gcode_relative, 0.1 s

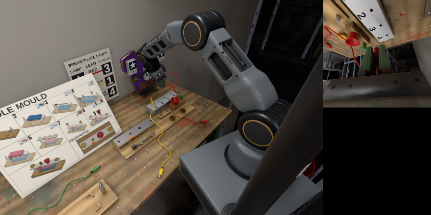R 595 55 135, -2 -38 -92, 100 2 -3, 11. Base. Camera -120 401 618, 70 -34 -63, -45 -89 -2

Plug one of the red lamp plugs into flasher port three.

G91 G1 X2.9 Y-1.5 Z-11.5 A-1.6 B0.0 C-0.8 S0.4
